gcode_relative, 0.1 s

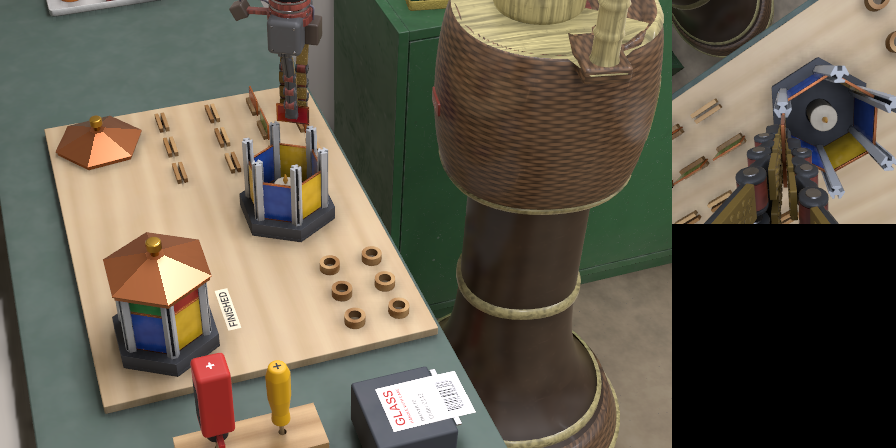R 473 172 1096, 0 0 -100, 32 95 0, 2. Base. Camera 564 1667 2111, -8 -76 -65, -99 11 0

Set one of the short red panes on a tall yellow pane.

G91 G1 X0.0 Y0.0 Z-3.0 A0.0 B0.0 C0.0 S0.0
